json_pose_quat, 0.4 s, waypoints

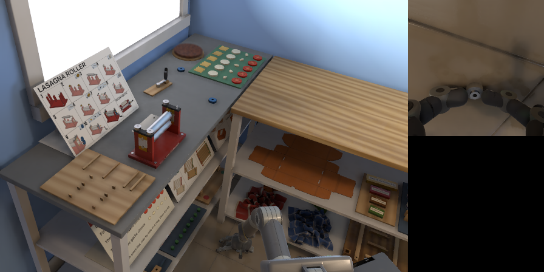R 688 -170 9, 24 -8 -97, 54 84 6, 17, tips 0 -23 157, 30 112 167, 0 17 160, -30 105 171. Base. Camera -405 659 1870, 71 -35 -62, -38 -92 8
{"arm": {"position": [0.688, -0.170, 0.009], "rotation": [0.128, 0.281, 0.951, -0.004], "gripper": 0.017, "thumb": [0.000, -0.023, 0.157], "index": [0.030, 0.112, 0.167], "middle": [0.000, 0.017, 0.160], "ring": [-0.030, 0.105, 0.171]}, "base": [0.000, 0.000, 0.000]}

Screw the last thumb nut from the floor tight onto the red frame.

{"arm": {"position": [0.669, -0.149, 0.007], "rotation": [0.126, 0.279, 0.952, -0.008], "gripper": 0.002, "thumb": [0.000, -0.020, 0.156], "index": [0.030, 0.106, 0.171], "middle": [0.000, 0.013, 0.158], "ring": [-0.030, 0.101, 0.174]}}
